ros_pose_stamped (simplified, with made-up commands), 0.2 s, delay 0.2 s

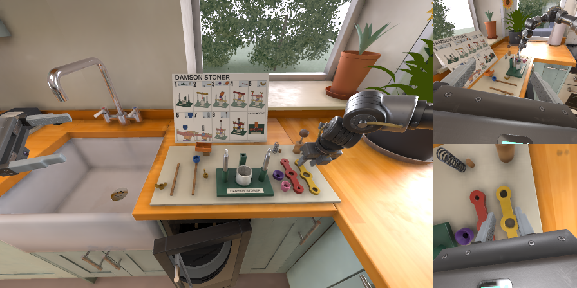R 580 -365 64, 35 0 -94, -1 -100 0, 39. L 426 341 308, 40 -91 -7, -89 -37 -28, 110. Base. Camera 137 -2 510, 79 -1 -62, -1 -100 0
right_pose: {position: {x: 0.5798, y: -0.3652, z: 0.0645}, orientation: {x: -0.984, y: 0.007, z: -0.177, w: 0.000}}
right_gripper: {position: 0.0393}
left_pose: {position: {x: 0.4262, y: 0.3412, z: 0.3075}, orientation: {x: 0.548, y: -0.484, z: 0.618, w: 0.287}}
left_gripper: {position: 0.1100}
base: {forward: 0.0000, left: 0.0000, turn_left: 0.000}

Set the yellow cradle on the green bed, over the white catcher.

right_pose: {position: {x: 0.5851, y: -0.3685, z: 0.0583}, orientation: {x: -0.984, y: 0.010, z: -0.176, w: 0.000}}
left_pose: {position: {x: 0.4262, y: 0.3420, z: 0.3073}, orientation: {x: 0.548, y: -0.484, z: 0.619, w: 0.288}}
base: {forward: 0.0001, left: 0.0000, turn_left: 0.000}
